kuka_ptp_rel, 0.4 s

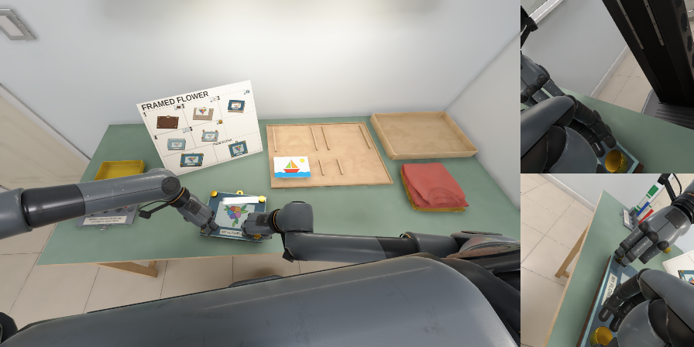R joints 8 52 -70 128 16 -44 11, 304 -29 808, 2 -1 -100, 38 92 0, 25, tips 18 26 123, 26 69 124, 6 66 123, -14 43 56. L joints 51 65 -85 114 104 -51 -82, 360 147 809, -1 2 -100, 58 81 1, 29, tips 17 -23 124, 26 -69 124, 6 -69 125, -13 -42 59. Torso joints 729. Base. Head -9 57. Camera 119 -12 1470, 54 -8 -84, -16 -99 0

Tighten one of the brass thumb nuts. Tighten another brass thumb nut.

R: PTP_REL {A1 29.30, A2 2.11, A3 -14.92, A4 -3.77, A5 45.28, A6 3.90, A7 -43.94}
R: GRIP(29.8)
R: SET_thumb({thumb_x -1.0, thumb_y -1.9, thumb_z 0.7})
R: SET_middle({middle_x 0.0, middle_y 2.4, middle_z 0.8})
R: SET_ring({ring_x 0.1, ring_y -2.4, ring_z 7.5})
L: PTP_REL {A1 -7.29, A2 9.11, A3 -3.14, A4 10.29, A5 -28.32, A6 24.36, A7 46.85}
L: GRIP(30.1)
L: SET_thumb({thumb_x -0.1, thumb_y -1.9, thumb_z -0.5})
L: SET_index({index_x -0.6, index_y 1.4, index_z 0.0})
L: SET_ring({ring_x 0.3, ring_y 0.3, ring_z 4.4})
